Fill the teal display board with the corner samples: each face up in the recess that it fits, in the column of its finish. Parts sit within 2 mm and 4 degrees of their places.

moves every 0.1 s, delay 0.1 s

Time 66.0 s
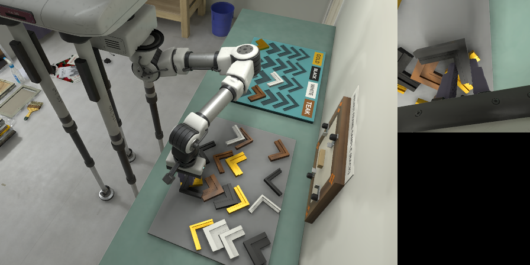C552 R494712365500600500405500530022e541649438

R534500550500479500500
R533500549500479500500
R533500549501479500500
R533500549501480500500
R533500549501479500500
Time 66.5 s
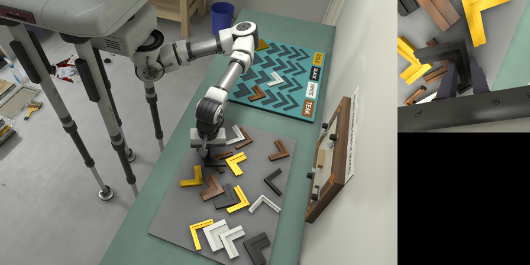C552 R511712390500600500400500494022e543649470

R533500549500479500500
R533500549500479500500
R534500550500480500500
R534500550501480500500e473504552
R533500550501479500500e471505549
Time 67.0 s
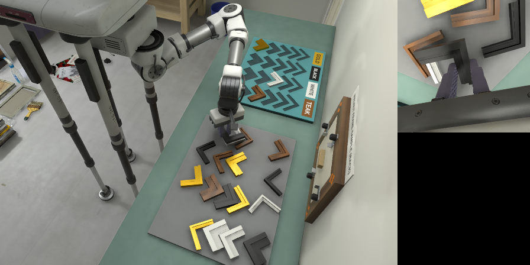C552 R527712415500600499409499459022e534649502

R533500549501479500500e471505542
R533500549500479500500
R533500549500480500500
R533500550500479500500
R533500550501479500500
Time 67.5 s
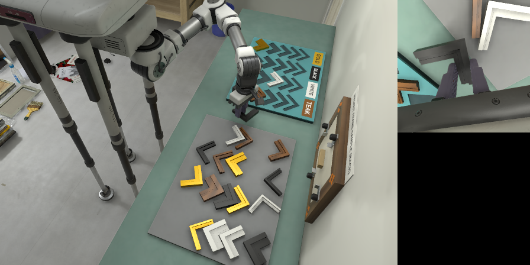C552 R542712437499600499427499432022e518651523

R533500549501479500500
R533500549501480499500
R533500549500480499500
R533500550500479499500
R533500549500479500500
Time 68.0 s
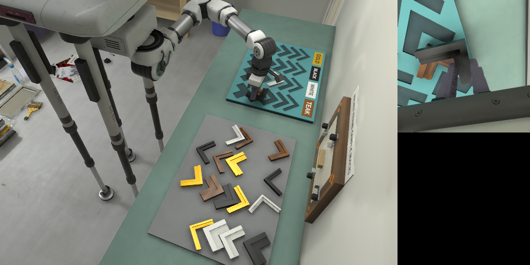C552 R559712462499600499456499410022e506652534

R533500549501479500500
R533500549501479500500
R533499549501479499500
R533499549500480499500e500505501
R533500549500480499500
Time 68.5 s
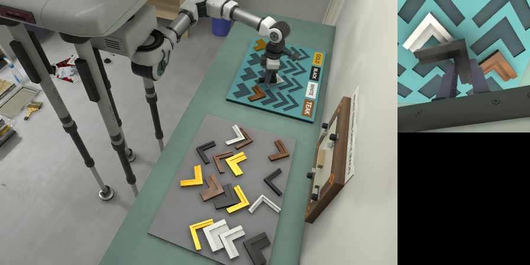C552 R577712489499600499495499400022e502652537

R533501549501479499500
R532501547501479499500
R529502543501480499500
R524506536500482500500
R520508528500485500500
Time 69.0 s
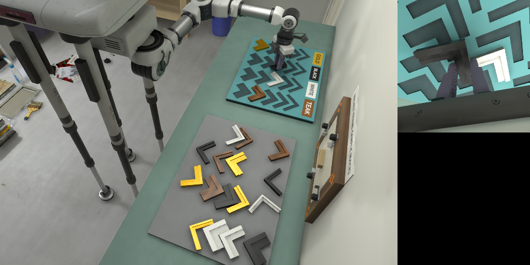C552 R592713512500600499530499405022e505655535

R512511517501491500500
R506511508
R502507502
R501503500500500499500
hold
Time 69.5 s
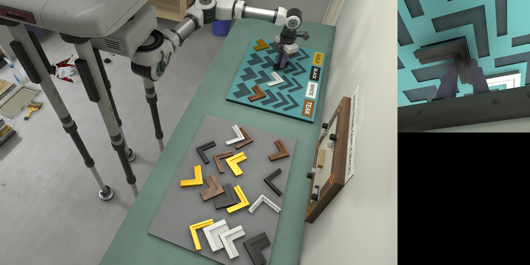C552 R597717518499600500540500408022e509657533

hold
hold
R500503500
R500507500
R500509500
R500508500
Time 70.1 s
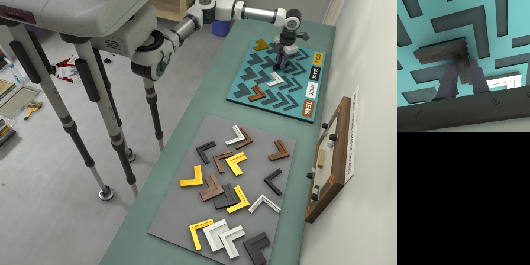C552 R597719518500600500540500408022e508658534

R500506500
R499505500
R500503500
R500502500
hold
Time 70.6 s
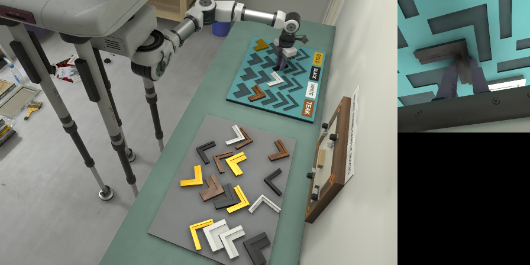C552 R597721518500600500540500408022e508659534

hold
R500502500500500499510
R500502500499500499507
hold
R500502500500500500500
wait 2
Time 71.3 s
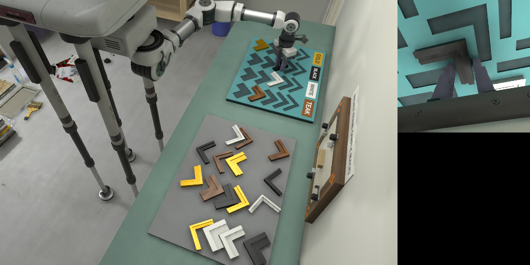C552 R597722518501600499540499408031e508659534

R500498499
R500492499
R499483495
R497475487500499500500
R493476473500498500500
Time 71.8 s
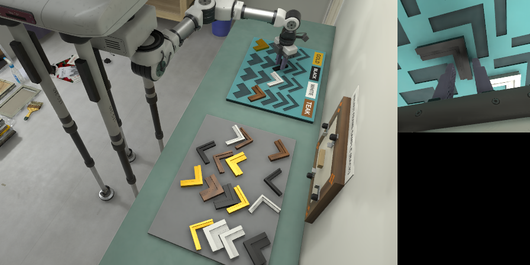C552 R596719518500600499540499408029e508658534

R489482458500497500500
R486490447500497500497
R484495443500497500500
R484498443499497501500
R484499443499496501500
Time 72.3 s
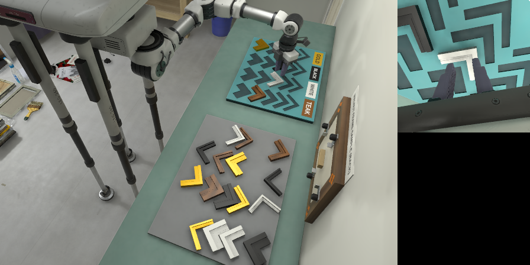C552 R591711497501600500544500410029e508651532

R485500443499496501500e513500490
R485501443500497500500e515500488
R484501443500497500500e516496485
R484500443500497500500e518495482
R484500443499496500500e519495480
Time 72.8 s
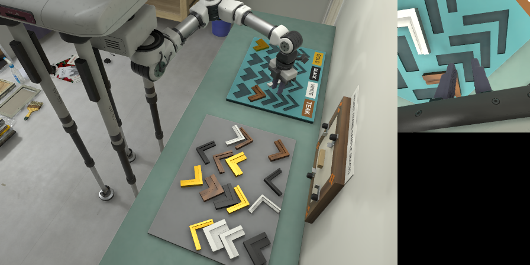C552 R582710466500600500550500414026e515650527

R485500443499496500500e521496477
R485500443500497500500
R484500443500497500500
R484500443500497500500
R484500444499496501500
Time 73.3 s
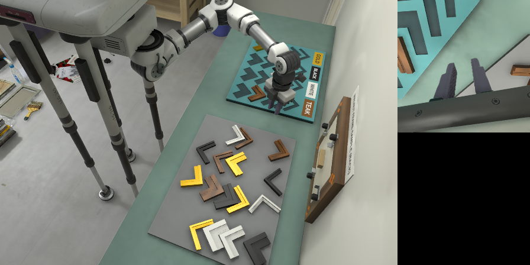C552 R574710437501600500555500417026e525647514

R485500443499496500500
R485500443500496500500
R484500443500497500500
R484500443500497500500
R484500443499497500500
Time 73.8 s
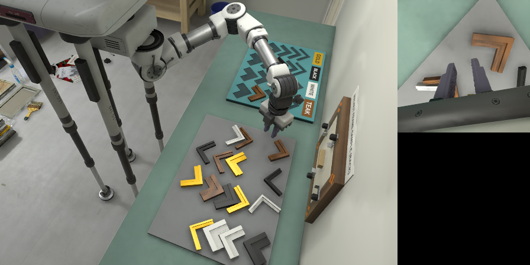C552 R566710409500600500560500420026e536645495

R484499443499497500500
R484500443500496500500
R484500443500496500500e509503449
R484500443500497500500e507506448
R485500444499497500500
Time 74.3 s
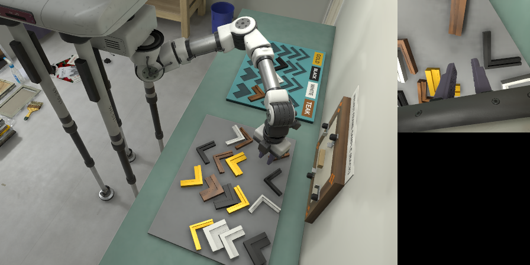C552 R558711380500600500565501424026e542644470

R485501445499497499500
R485503447499496499500
R486504453500496500500
R489505461500497500500
R492505471499497500500
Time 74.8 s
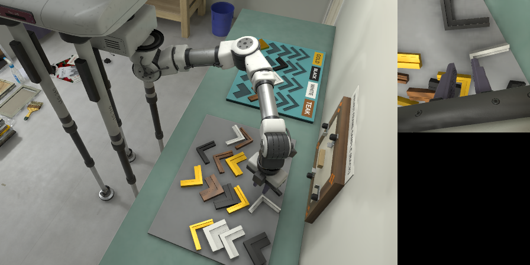C552 R551712355499600501570501429026e542647445

R495505480
R497504488
R499502495500500500500
R500501499
hold
